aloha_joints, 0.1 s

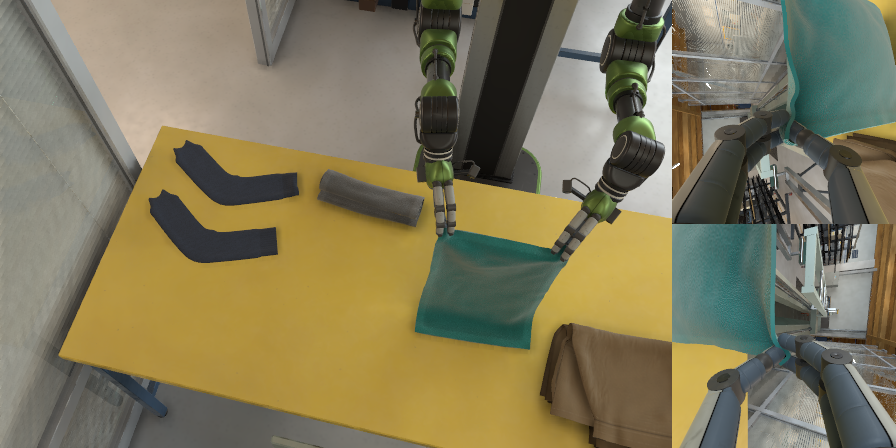R joints -8 7 103 5 -81 -10, 671 -111 1137, 89 28 -36, 34 12 93, 0, tips 0 -6 145, 12 2 147, -12 1 147. L joints 0 9 101 14 -84 -28, 672 130 1137, 81 -46 -36, -31 18 -93, 0, tips 0 8 146, 12 -3 147, -12 -3 147. Torso joints 828. Base. Camera 1324 -147 2328, -45 -14 -88, -23 97 -3
[-0.003, 0.152, 1.760, 0.239, -1.464, -0.486, 0.00, 0.000, 0.008, 0.146, 0.012, -0.003, 0.147, -0.012, -0.003, 0.147, -0.133, 0.118, 1.801, 0.080, -1.416, -0.174, 0.00, 0.000, -0.006, 0.145, 0.012, 0.002, 0.147, -0.012, 0.001, 0.147, 0.828, 0.000, 0.000, 0.000]

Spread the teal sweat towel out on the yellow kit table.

[-0.010, 0.002, 1.859, 0.221, -1.436, -0.491, 0.00, 0.000, -0.015, 0.133, 0.012, 0.014, 0.138, -0.012, 0.015, 0.138, -0.152, -0.033, 1.891, 0.072, -1.375, -0.158, 0.00, 0.000, 0.015, 0.134, 0.012, -0.014, 0.138, -0.012, -0.016, 0.138, 0.828, 0.000, 0.000, 0.000]
